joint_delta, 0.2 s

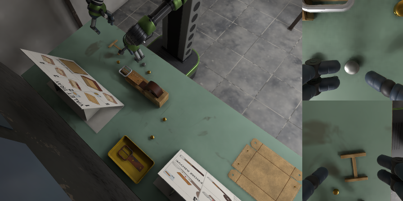R joints -27 -11 103 -19 -58 -149, 427 -80 128, -2 0 -100, -100 -2 2, 69, tips 0 -43 145, 12 42 146, -12 42 146. L joints -7 -4 78 39 -75 84, 406 117 22, 0 4 -100, -5 -100 -4, 30, tips 0 24 130, 12 -23 131, -12 -23 131. Torso joints 811. Base. Camera 757 661 903, -23 -31 -92, -70 71 -6

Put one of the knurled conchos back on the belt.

R500500500500500500501t500500500i500500500m500500500 L503508461510523475499t500500500i500500500m500500500 B500500500
